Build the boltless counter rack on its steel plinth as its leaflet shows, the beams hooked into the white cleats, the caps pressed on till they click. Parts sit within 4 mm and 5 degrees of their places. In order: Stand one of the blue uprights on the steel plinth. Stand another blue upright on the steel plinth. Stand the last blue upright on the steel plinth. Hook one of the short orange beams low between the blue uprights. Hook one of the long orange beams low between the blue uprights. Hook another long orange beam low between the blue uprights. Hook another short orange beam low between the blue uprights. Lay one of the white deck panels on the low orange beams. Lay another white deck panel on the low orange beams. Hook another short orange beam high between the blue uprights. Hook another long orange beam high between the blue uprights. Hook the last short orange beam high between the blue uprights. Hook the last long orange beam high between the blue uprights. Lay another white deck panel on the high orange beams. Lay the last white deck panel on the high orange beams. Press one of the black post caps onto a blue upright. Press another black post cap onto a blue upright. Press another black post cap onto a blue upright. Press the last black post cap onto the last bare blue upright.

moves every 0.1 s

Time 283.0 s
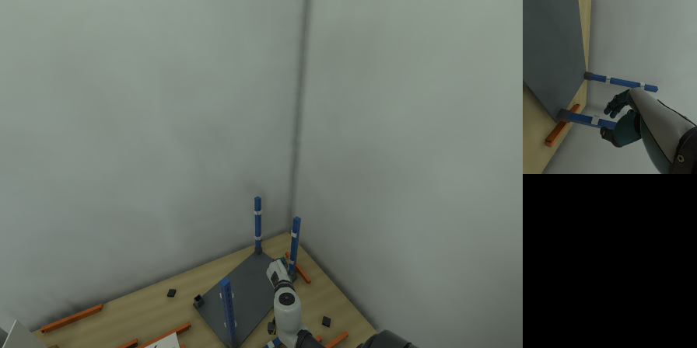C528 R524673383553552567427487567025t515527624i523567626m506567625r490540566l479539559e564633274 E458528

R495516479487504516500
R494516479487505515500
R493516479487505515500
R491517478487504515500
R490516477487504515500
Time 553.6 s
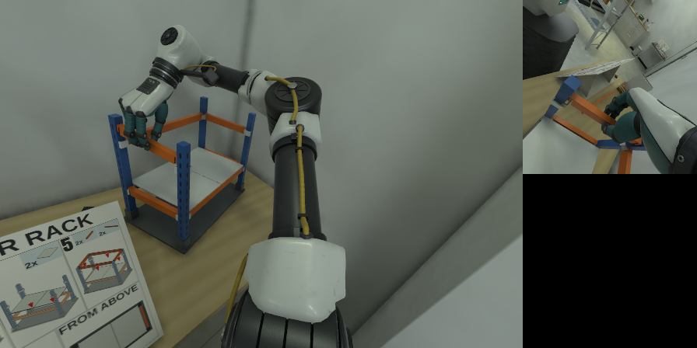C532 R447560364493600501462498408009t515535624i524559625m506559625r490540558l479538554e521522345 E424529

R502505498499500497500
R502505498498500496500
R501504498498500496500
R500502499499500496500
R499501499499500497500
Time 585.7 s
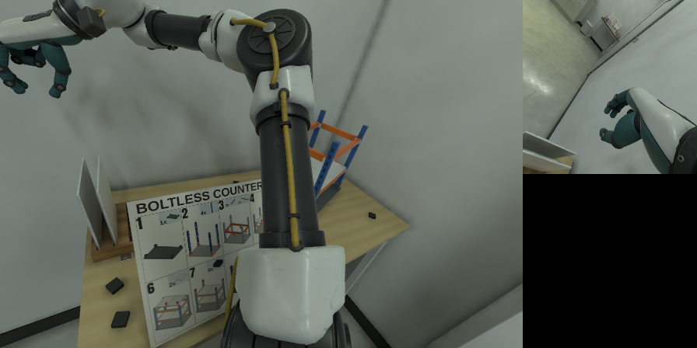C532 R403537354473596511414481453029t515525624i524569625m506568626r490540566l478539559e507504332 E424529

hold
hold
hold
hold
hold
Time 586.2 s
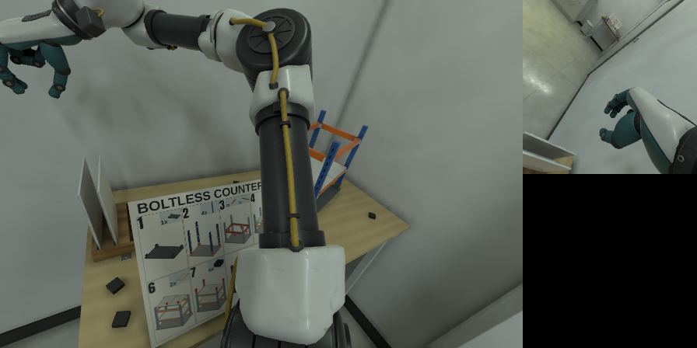C532 R403537354474596511414482453029t515525624i524569625m506568626r490540566l478539559e508504333 E424529

R504508500499500498500t500502500i500498500m500497500
R508519503498501495500t500504500i500496500m500494500
R512532506497501492500t500504500i500496500
R515538506497501490500t500504500i500496500m500496499
R518544506497501488500t500504500i500496500m500498500
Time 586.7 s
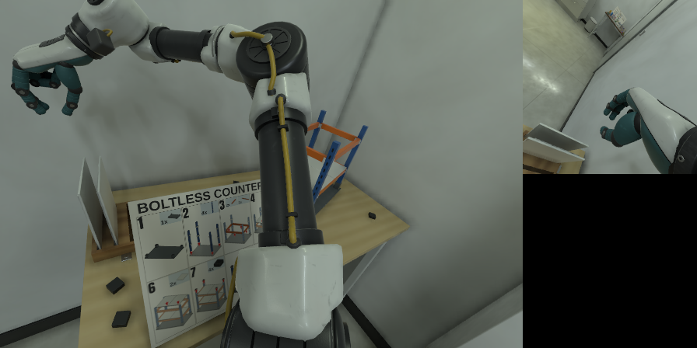C532 R407548356482598508412488454019t515529624i524564625m506563625r490540566l478539559e508507336 E424529

R520545505497502487500i500499499m500498499
R520542505497502488500t501512496i499494498m500493497r500500498l501500499
R519536504497501490500t500503499i500498500m500498499r501500500l501500500
R515527502497501492500t501510497i499495499m500496498r500500498l500500498
R512519501498500494500t501514495i499493498m500494498r500500497l500500497
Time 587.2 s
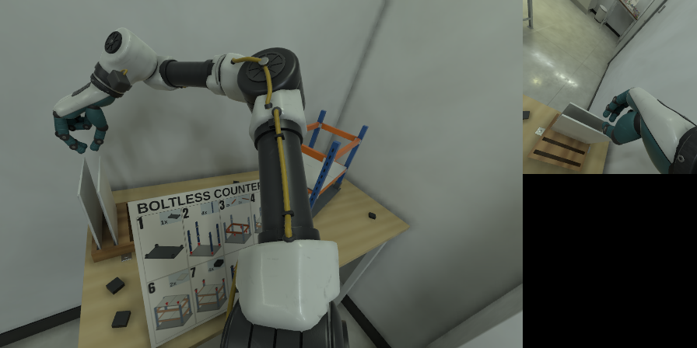C532 R416568359501600503410502457006t516538622i523559624m506558623r490540565l479539559e509515340 E424529

R507509500t500497501i500501500m500501501r500500501l500500501
R504504499500500498500t499489504i501505502m500506503l500500502
Rt499488504r500500502l500500502
Rr500500501l500500501
hold
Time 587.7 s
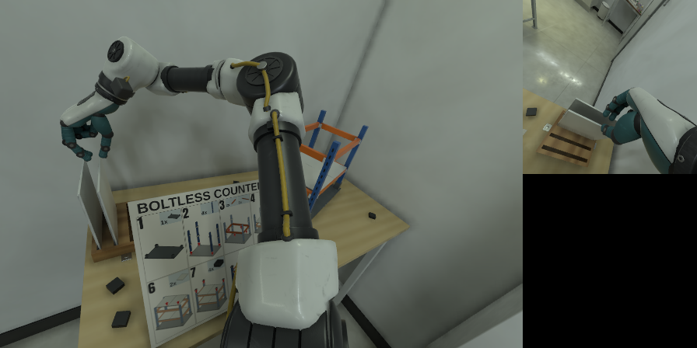C532 R418571359504600502410505457013t515533624i524561625m506561625r490540566l478539559e509516341 E424529

hold
hold
R501507499
R501516498
R501521498
R500519499
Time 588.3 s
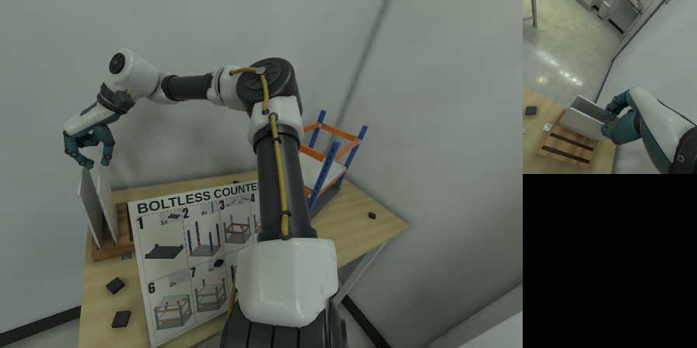C532 R418577359504600502410505457014t515533624i524561625m506561625r490540566l478539560e509518342 E424529

R501516499
R501514498
R501510498
R501508499
R501505499
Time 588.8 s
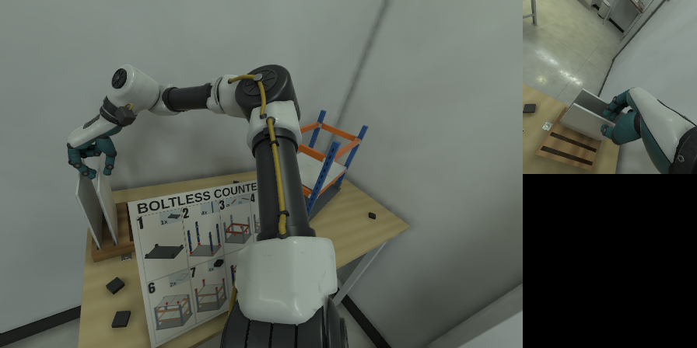C532 R418583359504600502410504457013t515533624i524561625m506561625r490540566l478539560e509520344 E424529

R501503499
hold
hold
Rm501502500
Rm501502501
Rm501503501
hold
Rm500504501
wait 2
Rt500504500i500495500m500497501
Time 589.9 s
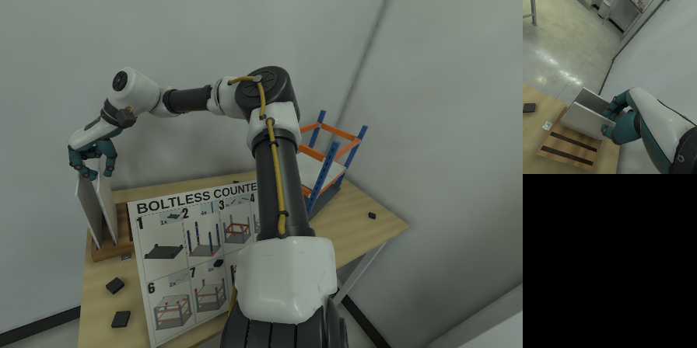C532 R418584359504600502410504457013t515533624i524561625m506560625r490540566l478539560e509521344 E424529

hold
Rt500504500i500495500m500496500
Rt500504500i500495500m500494500
Rt500499500i500495500m500499500
Rt500501500i500497500
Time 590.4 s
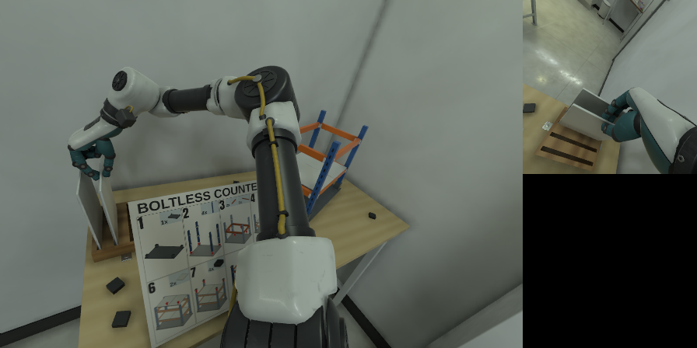C532 R418584359504600502410504457004t515535625i524553626m506556626r490540566l478539560e509521344 E424529

Rt501509497i499498498m500497497r500500499l501500499
Rr500500498l501500498
Rt500510497i499497498m500495498r500500497
Rm499494498r500500497l500500498
Rt500510497i499496499m499493498l500500498
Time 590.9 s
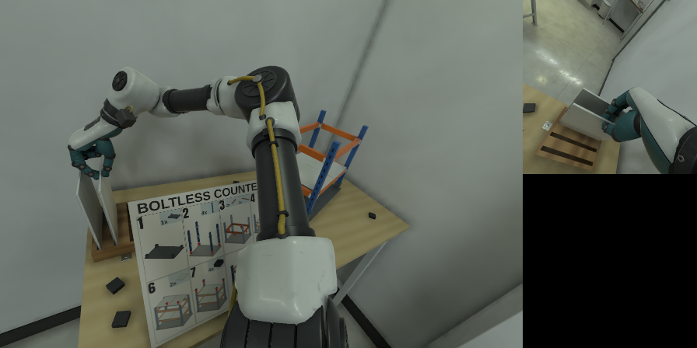C532 R418584359504600502410504457001t515537624i523552624m506555625r490540563l479539557e509521344 E424529

Rt501512496m499493497r500501498
Rt501513496i499496499m499492497r500501498l500501498
Rl502498500
hold
Rt502514495
Rl501498501
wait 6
R501492499
R501483499
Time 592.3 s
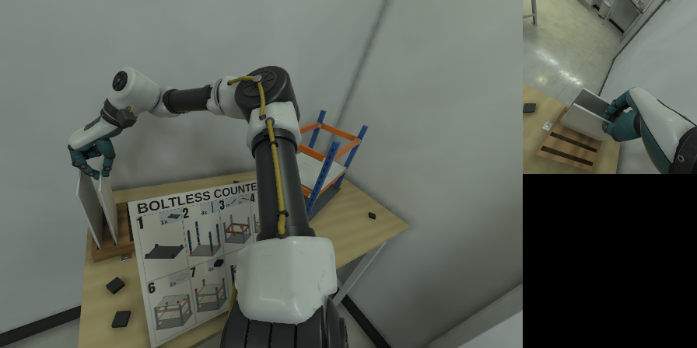C532 R418584359504600502410504457001t515538624i523552625m506555626r490541561l480536557e509521344 E424529

R501473498
R501468498
R501469498
R501476498
R501485498
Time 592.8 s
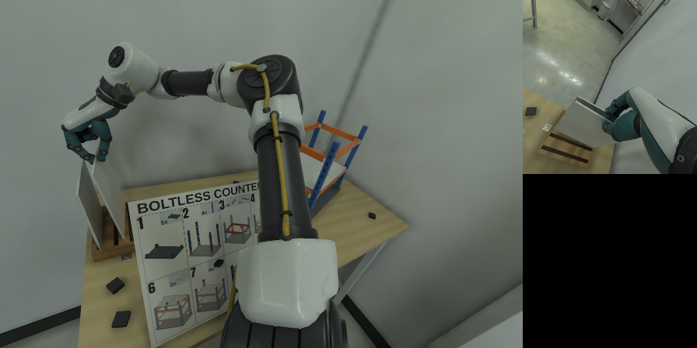C532 R418572359504600502410504457000t515538624i523553625m506554626r490541561l480536557e509516342 E424529

R500492499i499495498
hold
R501497498
hold
hold
